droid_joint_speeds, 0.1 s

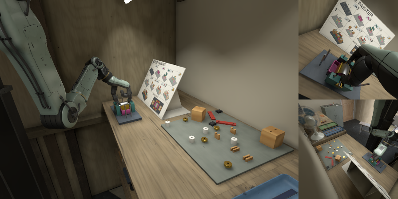R joints -76 5 111 -33 -94 51, 292 441 914, 3 1 -100, 96 28 3, 31, tips 20 22 148, 20 90 150, 8 54 83, -13 50 73. Torso joints 711. Base. Camera 383 -501 1277, 6 93 -37, 99 -9 -7

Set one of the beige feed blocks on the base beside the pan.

[0.00, 0.01, 0.04, 0.00, -0.04, -0.03, 0.74, 0.000, 0.000, 0.000, 0.000, 0.000, 0.000, -0.005, -0.004, 0.013, 0.000, -0.008, 0.010, 0.000, 0.000, 0.000, 0.00]
